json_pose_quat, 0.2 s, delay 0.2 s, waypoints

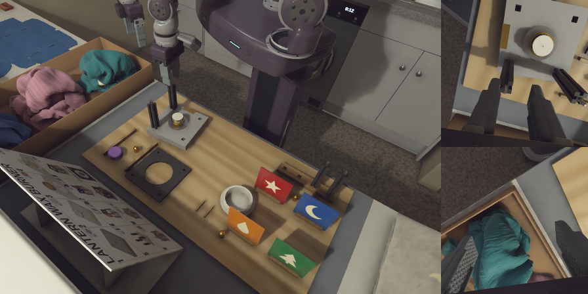R 312 -290 206, 0 0 -100, 0 100 0, 94. L 301 -49 181, 0 0 -100, 88 47 0, 34. Base. Camera 595 617 720, -39 -50 -78, -83 56 6
{"right": {"position": [0.312, -0.290, 0.206], "rotation": [0.001, 0.000, -1.000, 0.000], "gripper": 0.094}, "left": {"position": [0.301, -0.049, 0.181], "rotation": [0.003, -0.513, -0.858, -0.001], "gripper": 0.034}, "base": [0.000, 0.000, 0.000]}

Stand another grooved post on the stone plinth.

{"right": {"position": [0.313, -0.289, 0.206], "rotation": [0.000, 0.000, -1.000, 0.001]}, "left": {"position": [0.300, 0.065, 0.190], "rotation": [0.005, -0.513, -0.859, -0.002]}}
